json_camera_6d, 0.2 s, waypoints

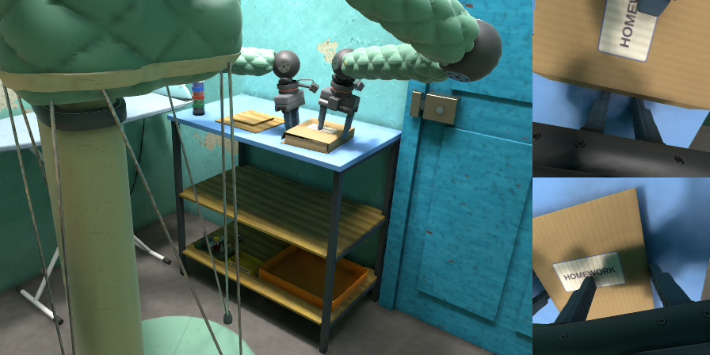R 204 -145 1535, -14 87 47, 83 36 -43, 73. L 86 -153 1616, 12 94 32, -54 33 -77, 30. Base. Camera 1215, 2 -91 -40
{"right": {"position": [0.204, -0.145, 1.535], "rotation": [0.545, -0.330, 0.771, 0.827, 0.363, -0.429], "gripper": 0.073}, "left": {"position": [0.086, -0.153, 1.616], "rotation": [0.832, 0.080, -0.549, -0.541, 0.333, -0.772], "gripper": 0.030}, "base": [0.000, 0.000, 0.000]}

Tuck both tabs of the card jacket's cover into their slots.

{"right": {"position": [0.201, -0.140, 1.539], "rotation": [0.545, -0.329, 0.771, 0.832, 0.328, -0.448], "gripper": 0.071}, "left": {"position": [0.090, -0.159, 1.610], "rotation": [0.828, 0.060, -0.557, -0.542, 0.338, -0.769], "gripper": 0.030}, "base": [0.000, 0.000, 0.000]}
